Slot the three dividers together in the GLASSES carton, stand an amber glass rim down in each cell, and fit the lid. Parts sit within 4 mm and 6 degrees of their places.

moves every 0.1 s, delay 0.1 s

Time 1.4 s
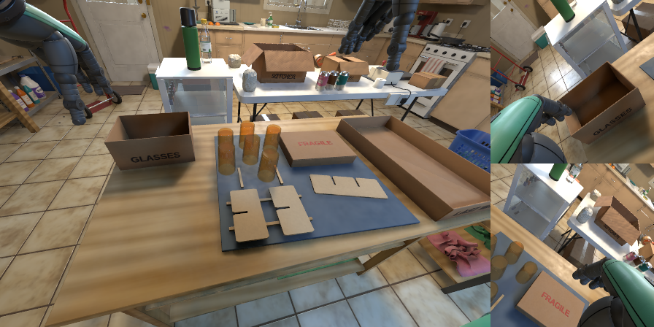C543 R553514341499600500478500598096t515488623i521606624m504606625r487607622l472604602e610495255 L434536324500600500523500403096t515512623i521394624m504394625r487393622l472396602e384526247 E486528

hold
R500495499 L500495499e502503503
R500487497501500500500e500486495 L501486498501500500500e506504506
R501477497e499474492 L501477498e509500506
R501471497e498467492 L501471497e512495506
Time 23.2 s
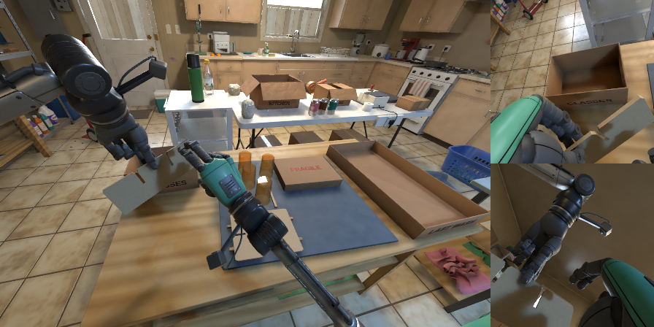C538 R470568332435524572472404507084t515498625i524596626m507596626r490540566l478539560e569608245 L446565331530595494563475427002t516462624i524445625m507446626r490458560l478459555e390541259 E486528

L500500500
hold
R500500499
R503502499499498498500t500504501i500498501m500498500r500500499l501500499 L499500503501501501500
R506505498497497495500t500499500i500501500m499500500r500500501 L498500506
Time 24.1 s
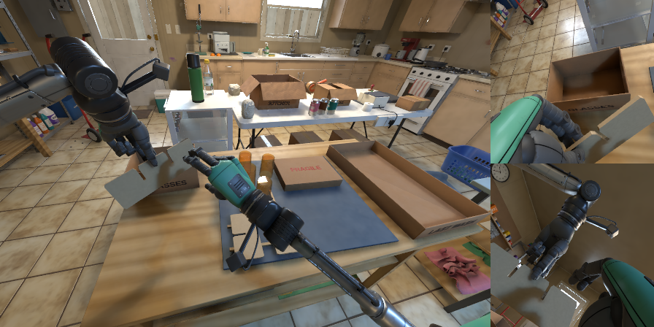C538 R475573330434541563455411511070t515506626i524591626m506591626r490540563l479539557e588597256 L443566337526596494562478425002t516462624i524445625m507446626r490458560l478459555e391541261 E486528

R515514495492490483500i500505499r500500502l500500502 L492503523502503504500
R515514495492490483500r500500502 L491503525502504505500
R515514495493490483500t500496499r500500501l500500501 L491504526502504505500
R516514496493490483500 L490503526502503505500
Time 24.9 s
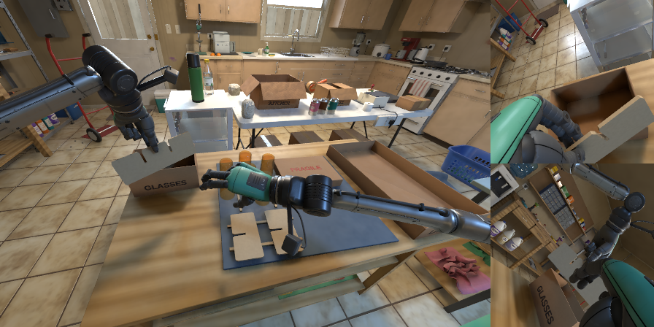C538 R488585325448577536419442509084t515497624i524596625m506596626r490540566l479539560e611551277 L436568356515599496557488419002t516462624i524445625m507446626r490458560l478459555e399539267 E486528

R512512497493492485500 L492503522502503504500
R512513495493491484500 L491503525502503504500
R513514494492490484500 L491503526502503505500
R513514494492489484500 L491503526502503505500
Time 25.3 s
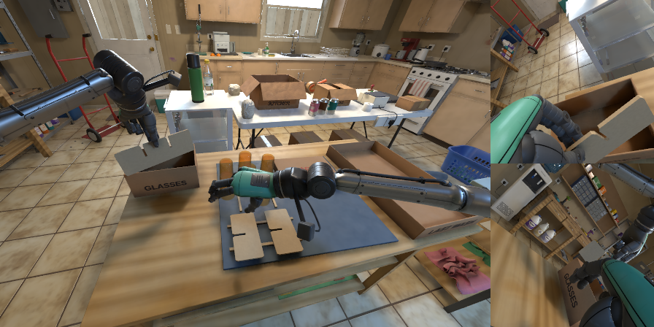C538 R493590324461589525409458505084t515497624i524596625m506596626r490540566l479539560e610545279 L433570365510599497554492416002t516462624i524445625m507446626r490458560l478459555e402539270 E486528

R513514495492489483500 L492503525502503505500
R512515496492490483500 L492503523502503504500
R511516497492491483500 L492503520502503504500
R510518497493491484500 L493505517502503503500
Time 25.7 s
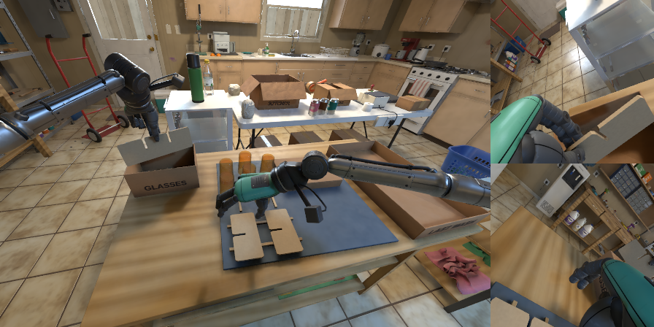C538 R499597321479597509402480495084t515497624i524596625m506596626r490540566l479539560e607544283 L429571375504600498551497414002t516462624i524445625m507446626r490458560l478459555e410538275 E486528

R508520497494491485500 L495505514501502502500
R505525498495493488500 L497507509501501502500
R503528499497496492500e487504511 L499508505
R501525500498498496500 L500508502
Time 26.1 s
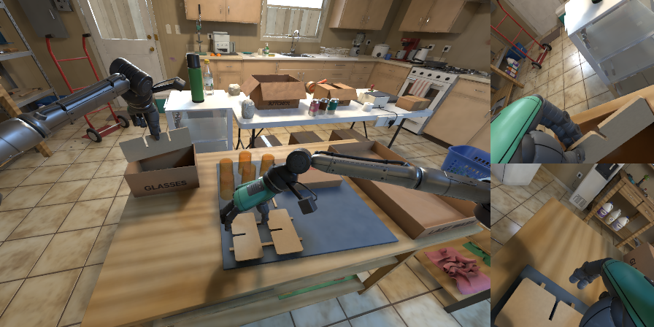C538 R503608320498600499401498485084t515497624i524596625m506596626r490540566l479539560e600546290 L428574380500600500548500413002t516462624i524445625m507446626r490458560l478459555e415538277 E486528

R500518500 L500505501
R500510499
hold
hold
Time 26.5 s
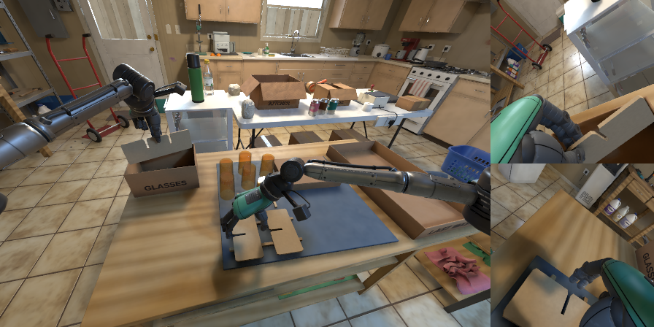C538 R503613320500600499401499484084t515497624i524596625m506596626r490540566l479539560e599547291 L428576381500600500548500413002t516462624i524445625m507446626r490458560l478459555e415539277 E486528

L500500499
hold
L500500499500501500500
L500500500502503502500
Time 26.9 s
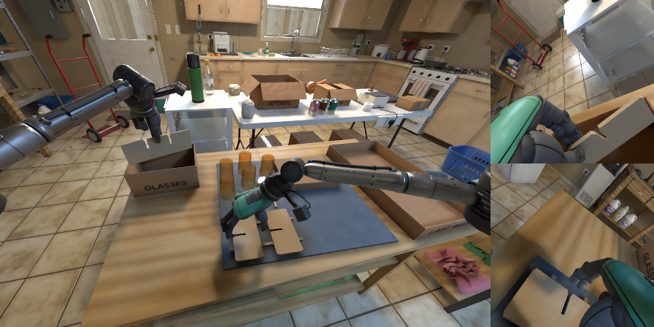C538 R503613320500600499401499484084t515497624i524596625m506596626r490540566l479539560e599547291 L428576380500600500548500412002t516462624i524445625m507446626r490458560l478459555e415539277 E486528

L500503500503504503500
L500511500503504503500
L500517500502503502500e494505498
L500518500501506501500
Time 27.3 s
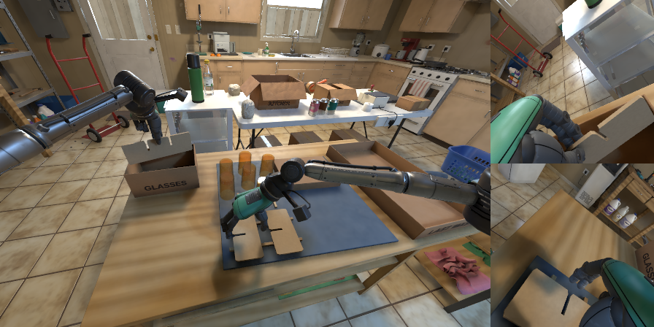C538 R503613320500600499401499484084t515497624i524596625m506596626r490540566l479539560e599547291 L427580381496600504544505410002t516462624i524445625m507446626r490458560l478459555e412541276 E486528

L501514500500510500500
R500499500 L500513499500514500500
L500513499500516500500
L499519499500513500500
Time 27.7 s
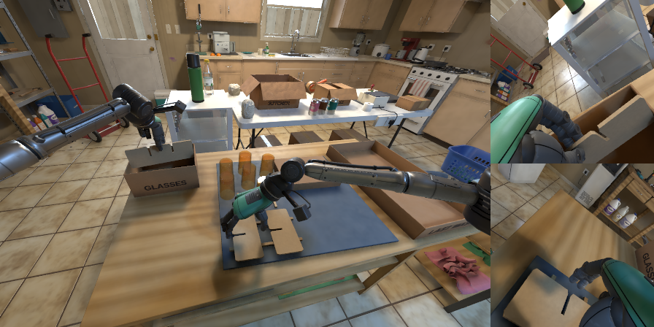C538 R503612320499600499401499484084t515497624i524596625m506596626r490540566l479539560e599547291 L427586381496600504527505404002t516462624i524445625m507446626r490458560l478459555e409544274 E486528

L500525500500508499500
L501531500
L500531500t501495499m499504498
L500526499
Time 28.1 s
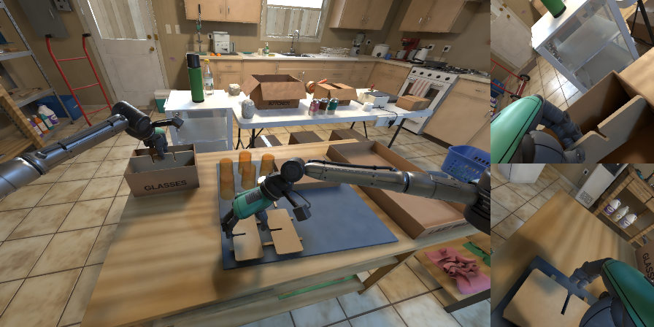C538 R503612320500600499401499484084t515497624i524596625m506596626r490540566l479539560e599547291 L428597381498600504520505402002t516462624i524445625m506446626r490458560l478459555e408549273 E486528

L500520499
L500514500
L500512500
L500506500
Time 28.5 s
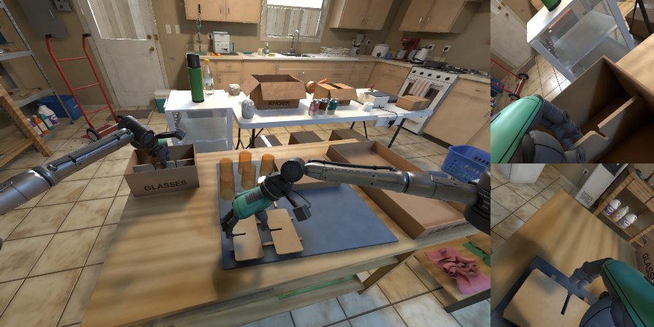C538 R503612320500600499401499484084t515497624i524596625m506596626r490540566l479539560e599547291 L427604381498600504521505402002t516463625i524445625m506447626r490458560l478459555e409553273 E486528

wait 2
Lm500502499
Lt500497500i500501500m500501500
Lt500501500i500499500m500499500
hold
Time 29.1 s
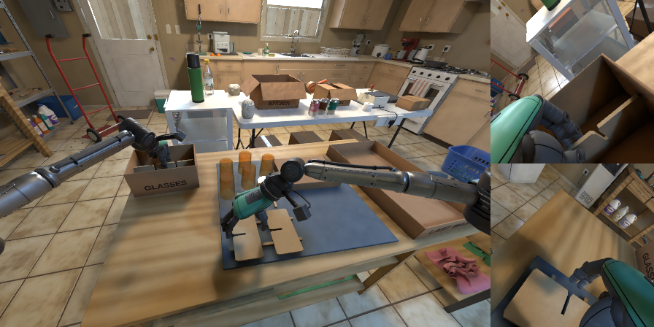C538 R503612320500600499401499484084t515497624i524596625m506596626r490540566l479539560e599547291 L428604381498600505521505402003t516463625i524445626m506446626r490458560l478459555e409553273 E486528

Lt500502500i500498500m500498500
Lt500502500i500498500m500498500
Lt500503500i500496500m500496500
Lt500504500i500494500m500493500r500500502l500500502
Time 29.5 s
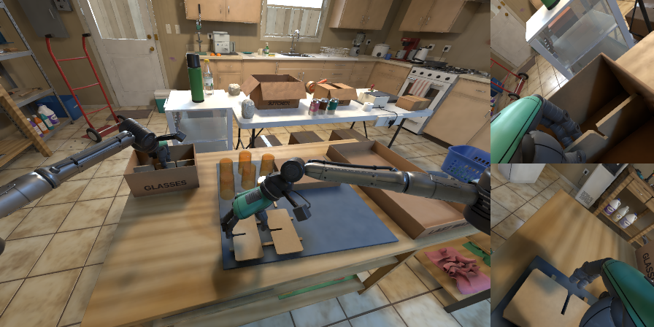C538 R503612320500600499401499484084t515497624i524596625m506596626r490540566l479539560e599547291 L428604381498600505521505402007t516465625i524443625m506444626r490458560l478459555e409553273 E486528

hold
hold
Lr500500502l500500502
hold
